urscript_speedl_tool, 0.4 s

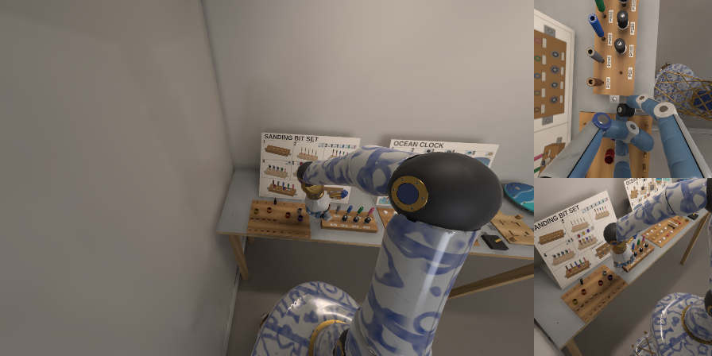R 217 608 383, 36 93 3, -50 22 -84, 24, tips 0 29 103, 14 6 147, -15 6 147. Base. Camera 1541, 0 72 69, 100 0 0

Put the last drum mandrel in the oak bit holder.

speedl(in_tool([0.067, -0.056, 0.004, 0.79, 0.10, 0.66]), a=5)
rq_move(239)
set_thumb([0.000, 0.000, 0.000])
set_index([0.000, 0.000, 0.000])
set_middle([0.000, 0.000, 0.000])
set_base([0.000, 0.000, 0.000])
